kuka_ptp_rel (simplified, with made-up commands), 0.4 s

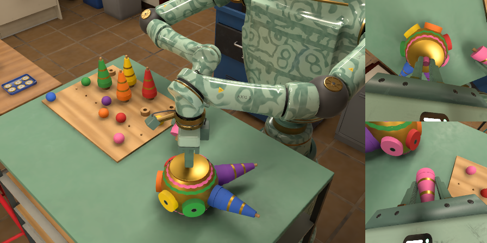R joints 58 48 -84 136 42 -95 -99, 431 -136 940, 68 16 -71, 48 -83 27, 45. L joints 88 3 -76 56 115 -119 42, 574 23 1015, 1 -1 -100, -75 -66 0, 16. Torso joints 354. Base. Camera 1050 468 1700, -54 -53 -65, -69 72 -2

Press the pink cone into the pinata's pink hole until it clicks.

R: PTP_REL {A1 -13.25, A2 -5.42, A3 -4.09, A4 -4.99, A5 -41.81, A6 13.56, A7 15.30}
R: GRIP(42.7)
L: GRIP(0.0)
